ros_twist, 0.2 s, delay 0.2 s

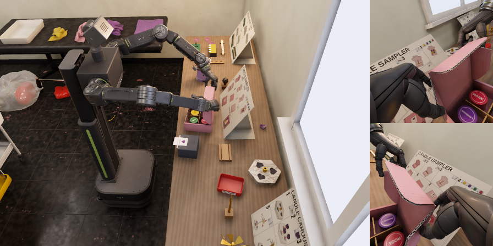R 677 -75 199, -6 42 -91, 87 47 16, 22, tips 10 13 105, 13 58 105, 5 36 62, -9 34 56, -18 33 50. L 675 100 202, -5 -42 -91, -88 45 -16, 29, tips 11 -8 105, 12 -63 105, 5 -36 62, -8 -33 56, -18 -33 50. Base. Camera 642 -1323 1316, -7 71 -70, 100 6 -4

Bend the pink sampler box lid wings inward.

right_twist: {linear: {x: 0.002, y: 0.000, z: -0.001}, angular: {x: -0.01, y: -0.02, z: 0.00}}
right_gripper: {position: 0.010}
right_thumb: {thumb_x: 0.007, thumb_y: 0.005, thumb_z: 0.000}
right_index: {index_x: 0.000, index_y: 0.000, index_z: 0.000}
right_middle: {middle_x: 0.000, middle_y: 0.000, middle_z: 0.000}
right_ring: {ring_x: 0.000, ring_y: 0.000, ring_z: 0.000}
right_little: {little_x: 0.000, little_y: 0.000, little_z: 0.000}
left_twist: {linear: {x: 0.000, y: 0.000, z: 0.000}, angular: {x: 0.00, y: 0.00, z: 0.00}}
left_gripper: {position: 0.008}
left_thumb: {thumb_x: 0.001, thumb_y: -0.016, thumb_z: -0.005}
left_index: {index_x: 0.000, index_y: 0.006, index_z: -0.002}
left_middle: {middle_x: 0.000, middle_y: 0.000, middle_z: -0.005}
left_ring: {ring_x: 0.000, ring_y: 0.000, ring_z: -0.005}
left_little: {little_x: 0.001, little_y: 0.000, little_z: -0.007}
cmd_vel: {linear: {x: 0.000, y: 0.000}, angular: {z: 0.00}}
